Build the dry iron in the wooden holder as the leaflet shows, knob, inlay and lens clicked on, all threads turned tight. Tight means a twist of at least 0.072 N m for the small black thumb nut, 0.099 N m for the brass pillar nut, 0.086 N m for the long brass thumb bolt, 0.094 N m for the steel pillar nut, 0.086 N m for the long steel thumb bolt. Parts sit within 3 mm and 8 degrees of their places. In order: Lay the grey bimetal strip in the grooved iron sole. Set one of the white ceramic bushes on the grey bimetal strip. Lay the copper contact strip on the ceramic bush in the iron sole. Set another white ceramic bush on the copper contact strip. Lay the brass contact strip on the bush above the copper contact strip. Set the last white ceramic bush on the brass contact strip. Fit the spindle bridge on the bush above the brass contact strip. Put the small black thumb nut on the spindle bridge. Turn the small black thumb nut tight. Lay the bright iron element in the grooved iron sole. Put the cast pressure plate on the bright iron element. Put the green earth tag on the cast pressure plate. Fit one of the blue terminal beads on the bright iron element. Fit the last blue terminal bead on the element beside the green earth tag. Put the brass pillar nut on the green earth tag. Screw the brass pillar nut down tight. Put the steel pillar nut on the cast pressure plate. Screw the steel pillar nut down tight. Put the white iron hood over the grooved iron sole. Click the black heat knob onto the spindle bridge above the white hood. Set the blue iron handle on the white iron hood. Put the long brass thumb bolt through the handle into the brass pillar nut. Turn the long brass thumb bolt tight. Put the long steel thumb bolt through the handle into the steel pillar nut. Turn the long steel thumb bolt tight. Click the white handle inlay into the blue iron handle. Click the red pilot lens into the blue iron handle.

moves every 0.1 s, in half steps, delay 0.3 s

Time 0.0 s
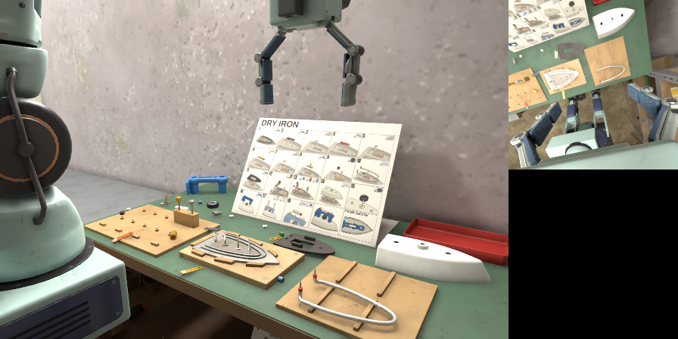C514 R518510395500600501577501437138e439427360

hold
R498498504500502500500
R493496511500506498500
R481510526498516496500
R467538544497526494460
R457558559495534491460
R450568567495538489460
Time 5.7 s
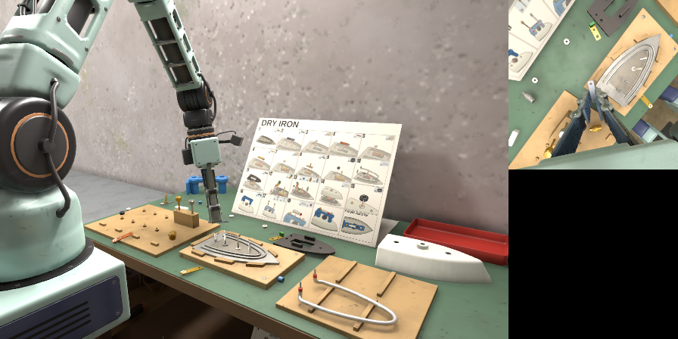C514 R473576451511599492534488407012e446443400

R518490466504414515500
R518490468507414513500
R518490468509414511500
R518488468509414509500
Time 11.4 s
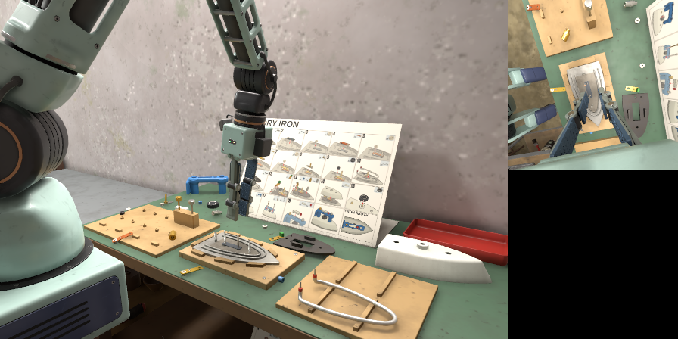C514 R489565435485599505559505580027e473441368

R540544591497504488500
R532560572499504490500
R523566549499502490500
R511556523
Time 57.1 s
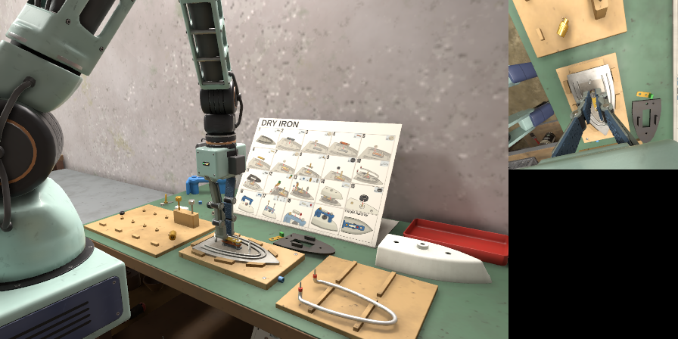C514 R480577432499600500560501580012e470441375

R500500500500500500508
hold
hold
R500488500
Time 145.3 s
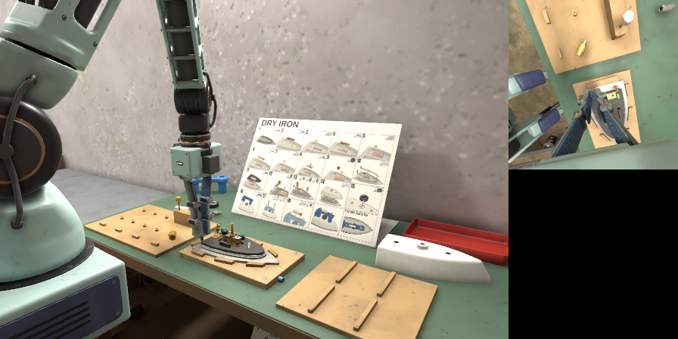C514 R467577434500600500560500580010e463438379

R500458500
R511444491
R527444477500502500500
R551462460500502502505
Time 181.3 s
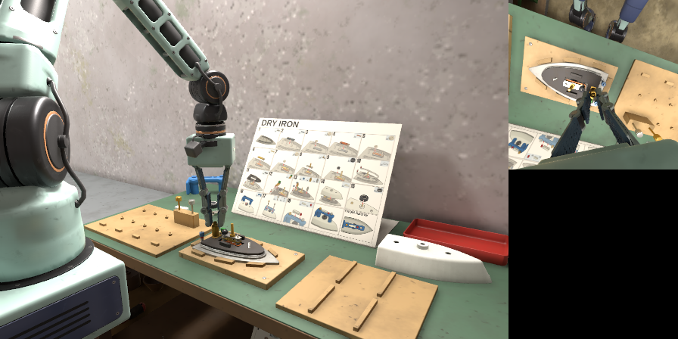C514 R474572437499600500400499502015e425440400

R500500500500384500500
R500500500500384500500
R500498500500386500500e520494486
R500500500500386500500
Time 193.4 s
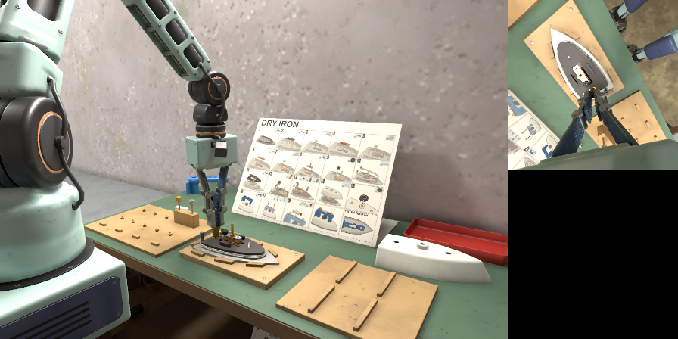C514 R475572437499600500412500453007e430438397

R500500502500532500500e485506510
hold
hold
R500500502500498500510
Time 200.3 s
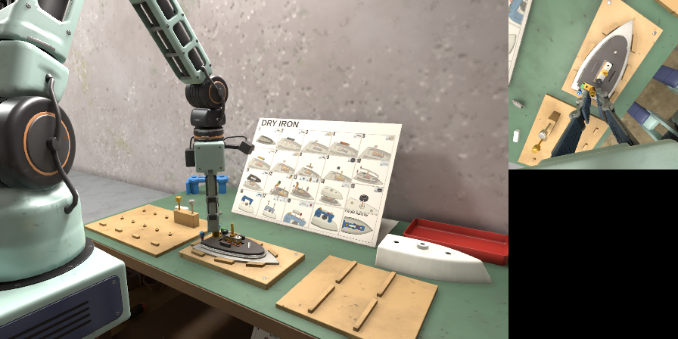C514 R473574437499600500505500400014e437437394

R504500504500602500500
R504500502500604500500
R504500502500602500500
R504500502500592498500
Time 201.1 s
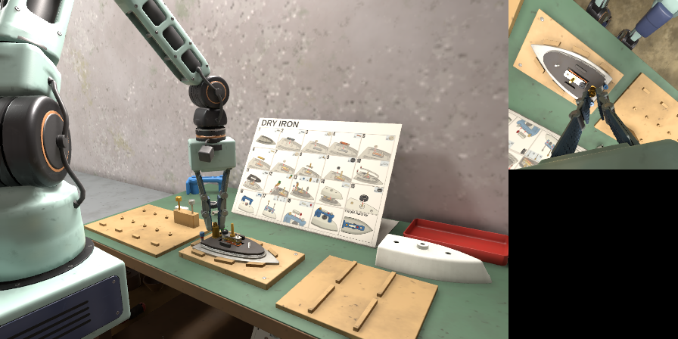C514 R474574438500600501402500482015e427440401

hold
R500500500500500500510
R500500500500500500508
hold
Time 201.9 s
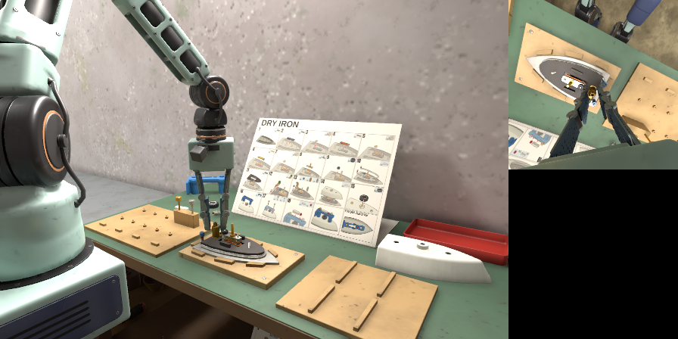C514 R474574438500600501400500496023e425441402

R497472528498464504500
R497492548495440506503
R497506560495422507500
R494506566495412509500
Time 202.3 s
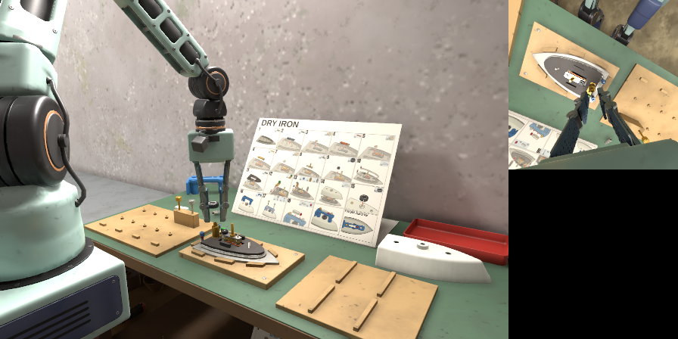C514 R474569440499600500401499487023e424440400

R494504570497408512500
R494506572499408512500e527536541
R494506570500408514500e528538539
R494504570500408516500
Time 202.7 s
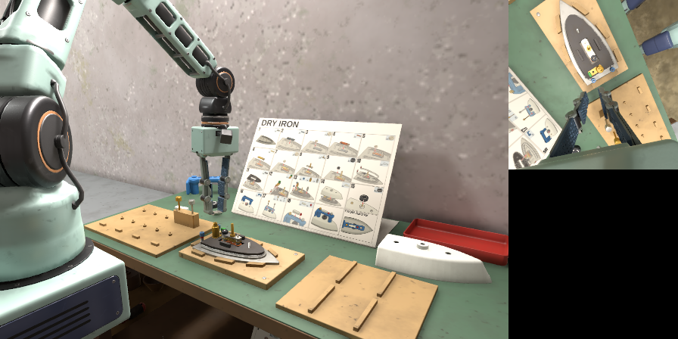C514 R473569453495600494426492433026e429444406

R496504570502410516500
R494506570502408518500
R494506570504408519500
R494506568506412521500
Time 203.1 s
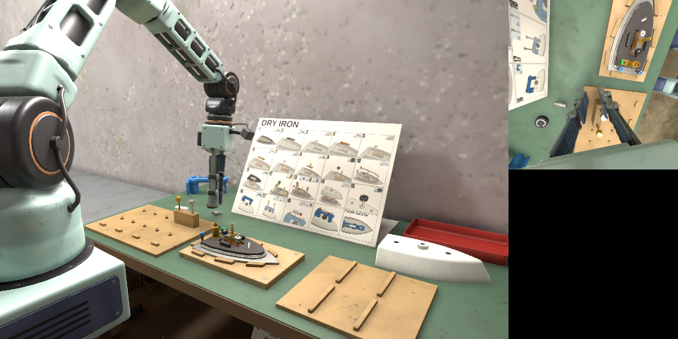C514 R472570469490599488489487402026e436453415

R494506566506416521500
R497514558506426519500
R497536540505450513500
R498554520503474508500
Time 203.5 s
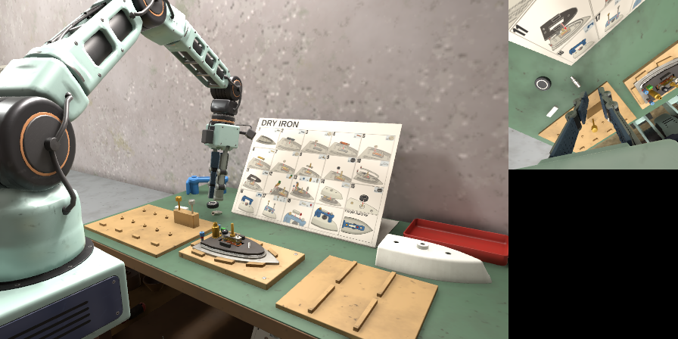C514 R470571484486597482556492417026e444465424

R499540508502490504500
hold
R500500502
hold
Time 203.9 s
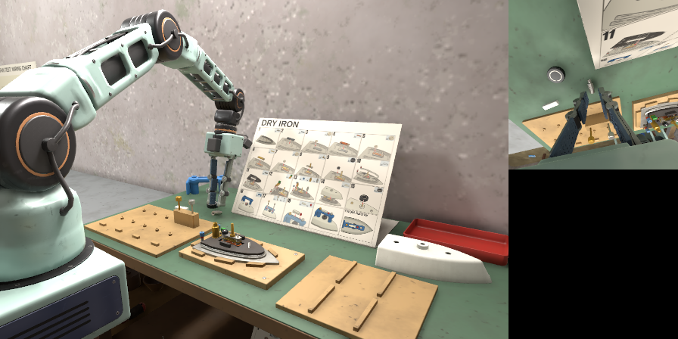C514 R470580491484596479580500440026e450479430

hold
hold
hold
hold
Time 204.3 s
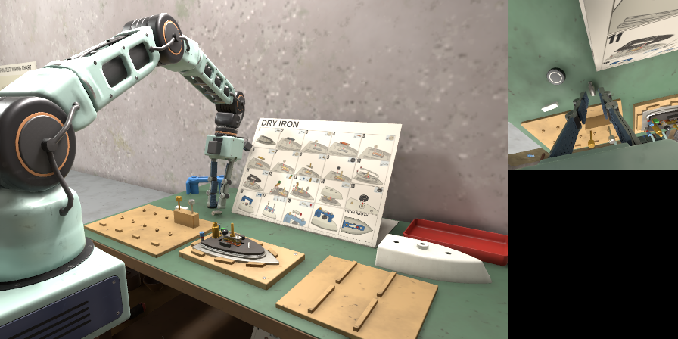C514 R470580492484596479580500440026e450480431

R498520500500504500500
R498536500500506500500
R498532500500504500500
R500514500
R500504498
hold
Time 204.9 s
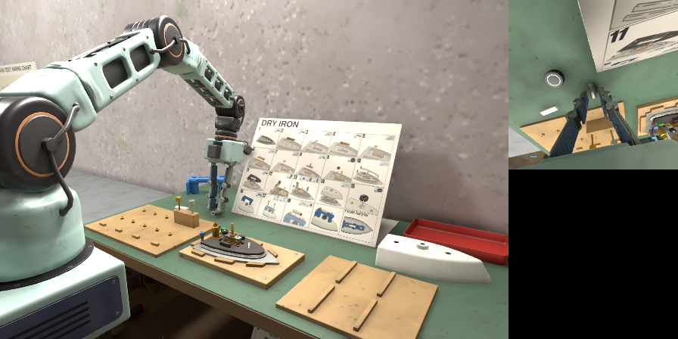C514 R469584492483596479579500438026e451482431

R500500500500500500474
hold
hold
hold
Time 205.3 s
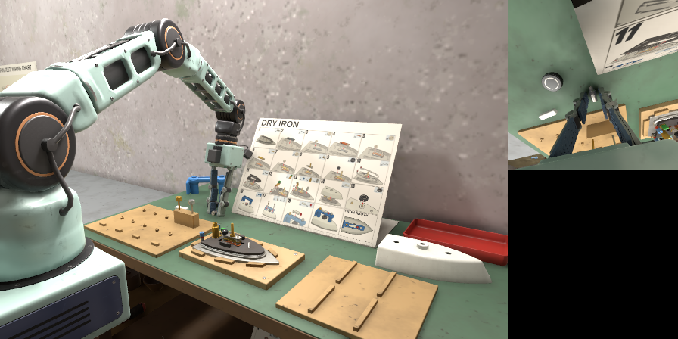C514 R469586491483596480578501438026e451482432

hold
hold
hold
hold
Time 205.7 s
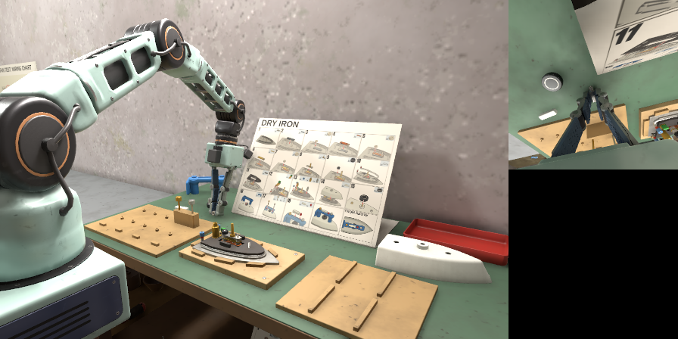C514 R469586491483596480578500438012e451482432

R502480496500506498500
R505464491502514498500
R513472475502536496500
R522490462503558494500
R530498453502574496500
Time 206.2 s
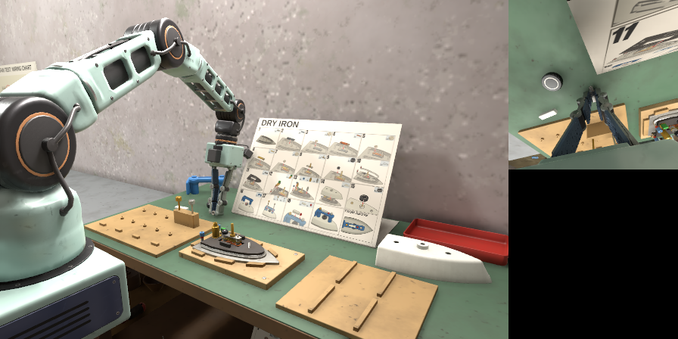C514 R470585491483597480577500436012e450481431

R532498445502582496500
R535500444502584500500e500448462
R532500445502584502500
R532500449499580506500
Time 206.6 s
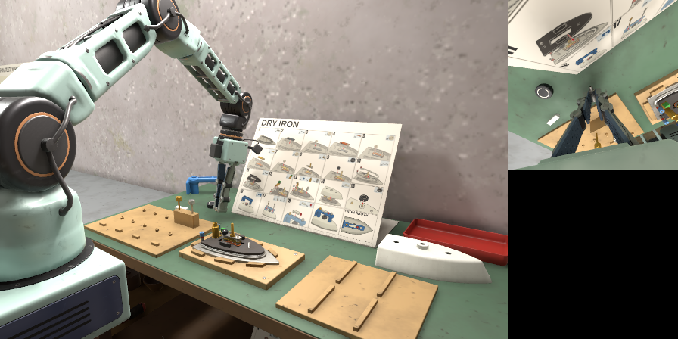C514 R474581484480598489546500411012e451469425

R528502453499574508500
R520516464499552506500
R512528479500528504500
R505526493500512502500
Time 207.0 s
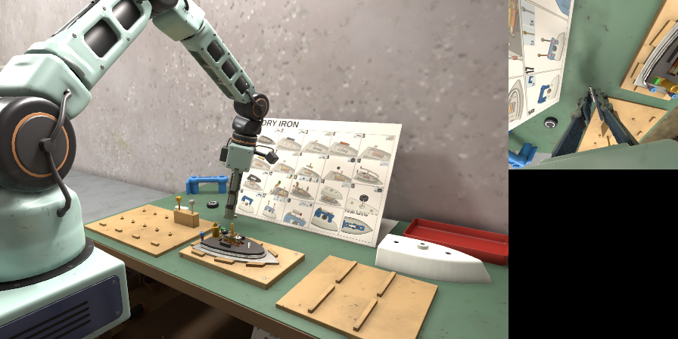C514 R481581472477597504484501401012e452459417

R500514498500504500500
hold
hold
R500500502500500500511
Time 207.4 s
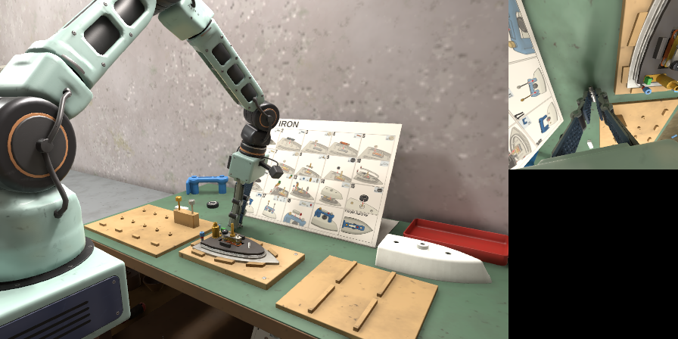C514 R485586467475596511457499410012e455458415

hold
hold
hold
R502486500
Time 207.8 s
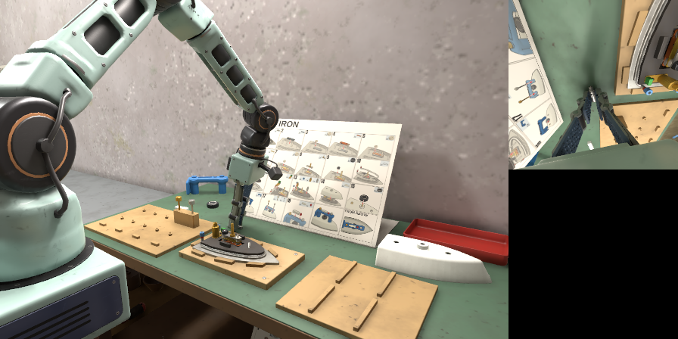C514 R484586467476596511457499410012e455458415

R502462500502500502500
R500456498505498511504
R504476496509498523500
R506494499516500534500
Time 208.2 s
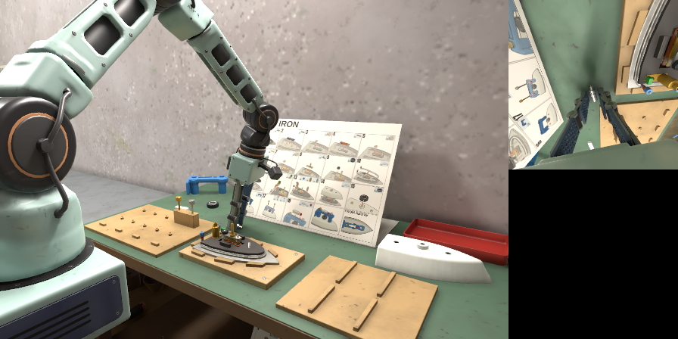C514 R485585467476596511457499410023e455458415

R506500497519500542500
R507498495521498545500
R508498499519498540500
R506502499515500530500
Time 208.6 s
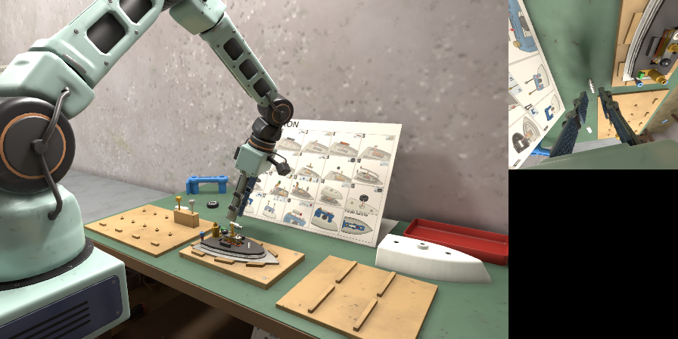C514 R485579466464592516458499409027e463458410

R500510498508500517500
R498510500
R500506500
hold
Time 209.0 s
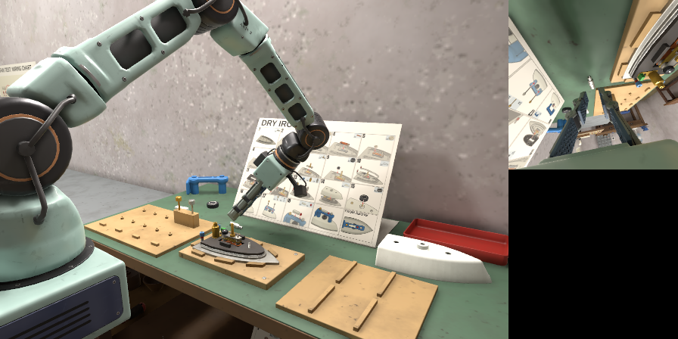C514 R487579466439574527459500409027e479468407

hold
hold
hold
hold
hold
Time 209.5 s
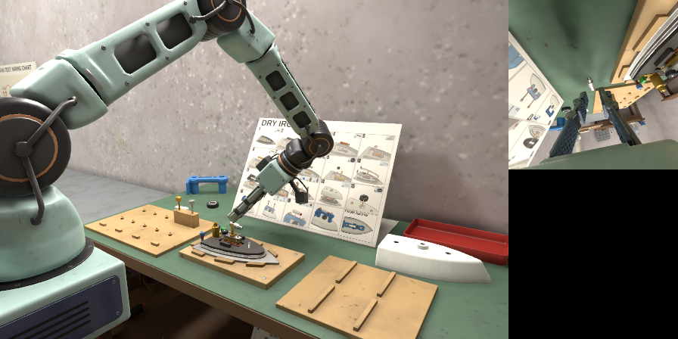C514 R487580466436571529459500409027e481470407

R498520500500502502500
R498538500500504502500
R500532500
R500514500
hold
R500502500
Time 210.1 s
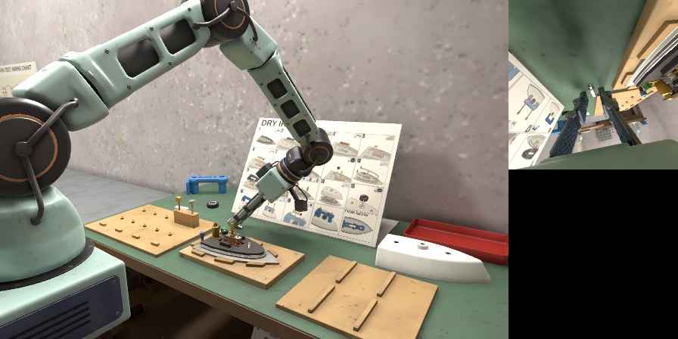C514 R486584466435570530458499409027e482473408

R500502500500500498473
hold
R500502500500500500500
hold
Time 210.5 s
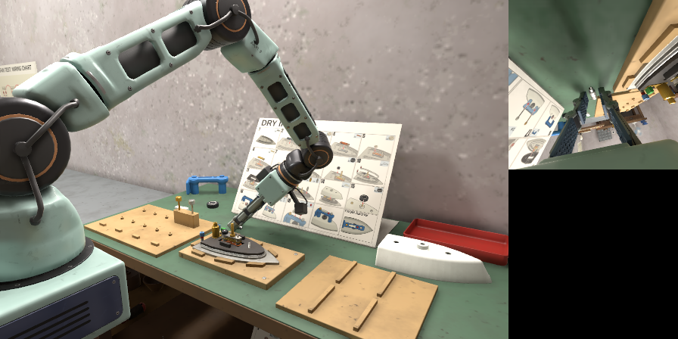C514 R487586466435570530457499410027e483474408

hold
hold
hold
hold
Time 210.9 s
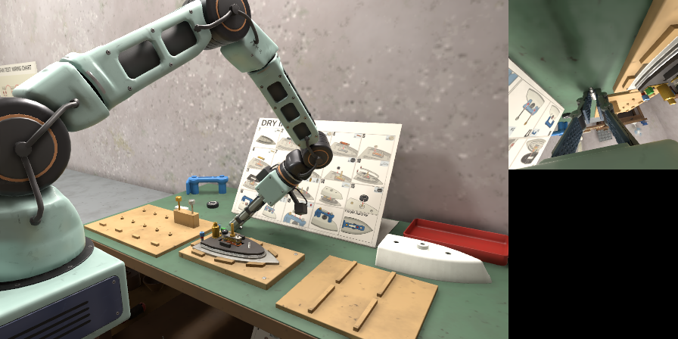C514 R487586466436570530457500410012e483474408

R500476500
R500452498502498500500
R501438492511492495500
R502438484521484492500e485456474
R505458470538470484500
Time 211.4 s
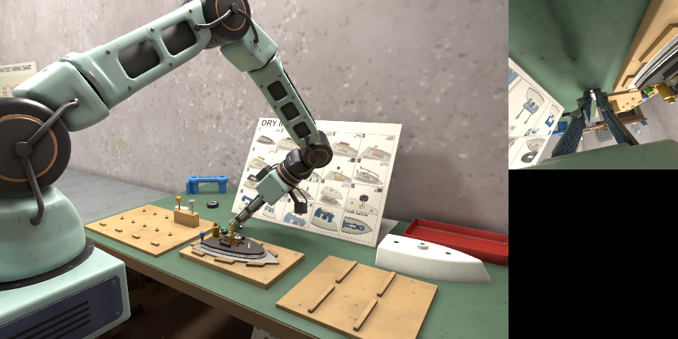C514 R486584466436570530457500410012e482472408

R509482461553456478500
R511494453560450473500
R512496451564450469500
R510494451564450465500
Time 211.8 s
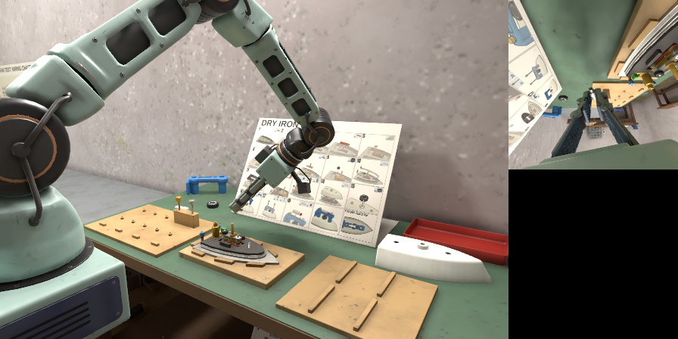C514 R487573463437570533466513407012e480463401

R512494449565448463500
R512494451563450461500
R510494451563452461500
R510494449563452459500
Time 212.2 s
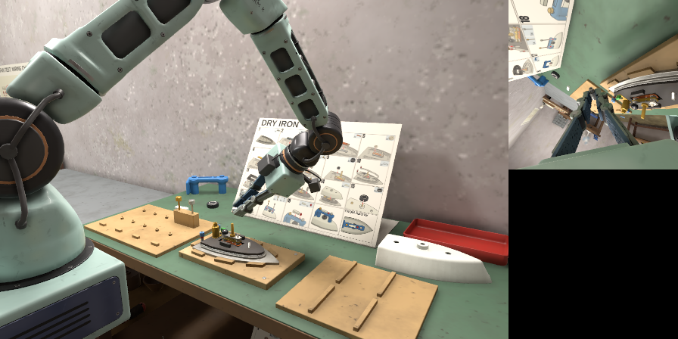C514 R490571451439566544513563423012e485458389

R512494449562452455500
R512494451562454453500
R510494451562456453500e515500439
R510494451560458453500e515502439
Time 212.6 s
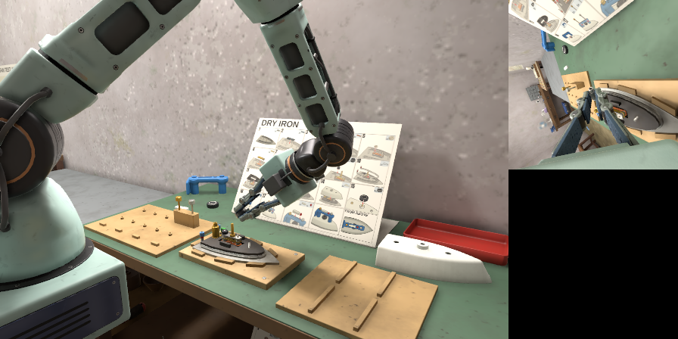C514 R492570440441561553556578472012e490456375

R510496451558458450500e513506437
R510496451558460448500e512508435
R509498457552466454500
R508520469538476466500
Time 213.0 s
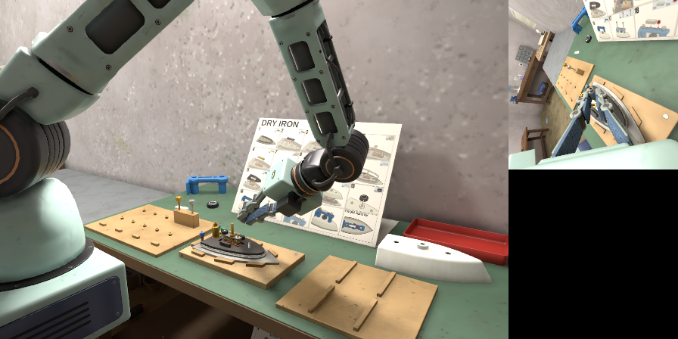C514 R494569430444556561581552526012e493456361

R504542482522486480500
R503538492509494489500
R500520498502498496500
R500508500
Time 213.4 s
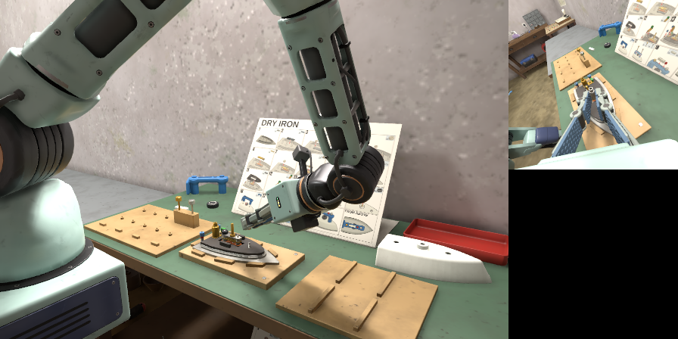C514 R496570420446550568581507559012e497459348

hold
hold
R500498500500500498500
hold
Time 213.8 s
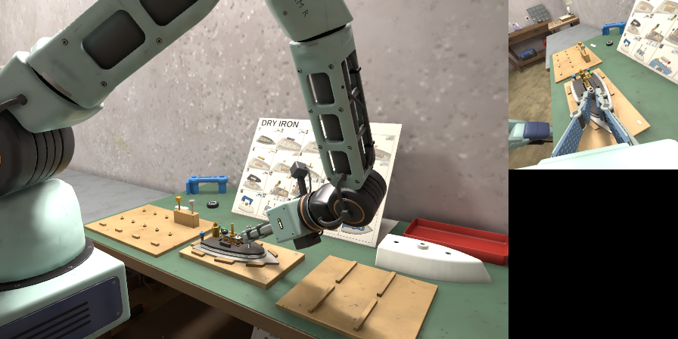C514 R497575419446549569579501561012e500464347

hold
hold
hold
hold
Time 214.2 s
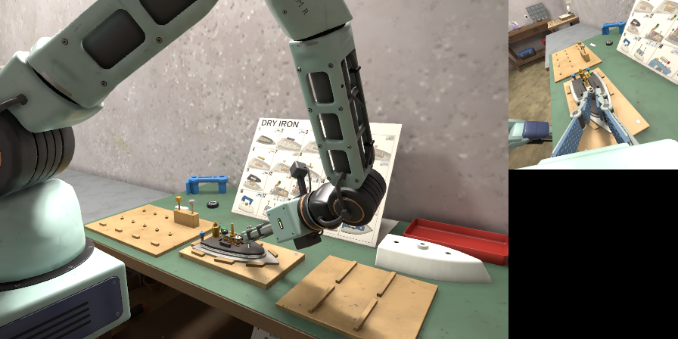C514 R497575419447550568579500561012e500463346

R498502500
R498504500
R500506500
R500506500
R500506500
R500504500
hold
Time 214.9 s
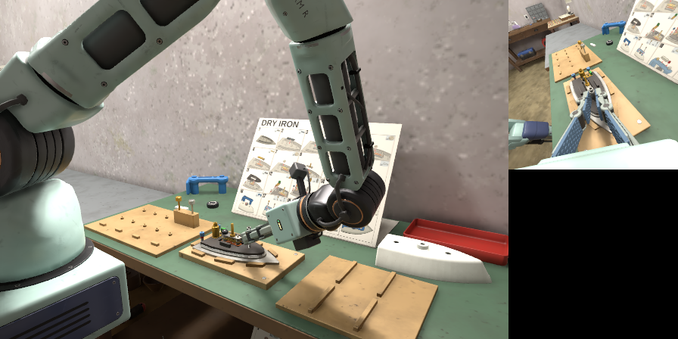C514 R496576419447550569579500561012e500464346

hold
R500506500
R500512500
hold
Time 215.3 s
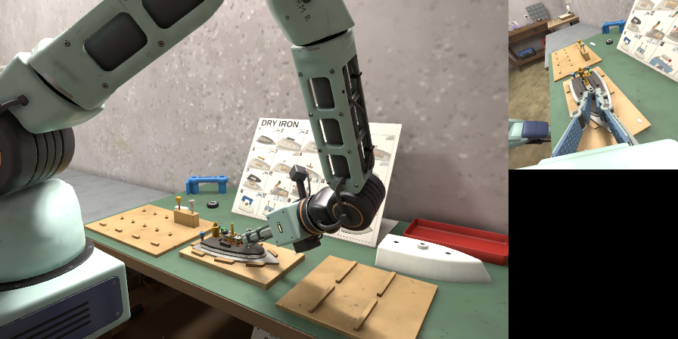C514 R496577419447550568579501561012e501465346

R500504500
hold
hold
R500504500498500500510
R500504500498500500508
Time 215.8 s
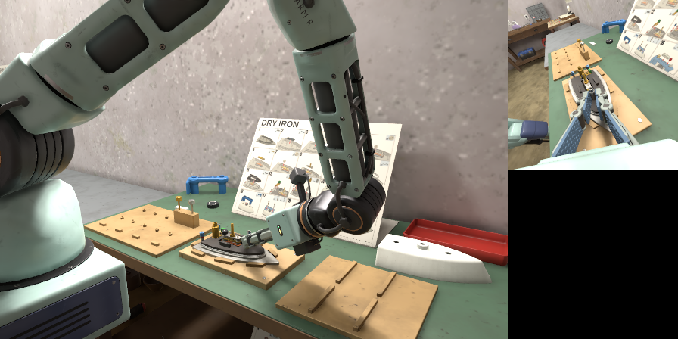C514 R496578419447549569579500561012e501466346

hold
hold
R500484500
R500456500500500498500
